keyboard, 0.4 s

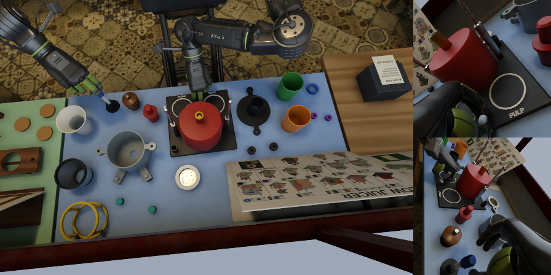R -370 585 348, 0 100 -1, 81 -1 -58, 39, tips 15 20 124, 24 74 126, 6 73 126, -10 40 66, -21 39 60. L -53 711 383, 1 100 -1, -25 2 97, 11, tips 16 -33 124, 25 -58 125, 6 -61 125, -10 -43 56, -22 -42 51. Base. Camera 1513, -2 96 29, 100 2 0

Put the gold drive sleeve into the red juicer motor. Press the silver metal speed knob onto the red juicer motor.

R> w1 L> f4 x10
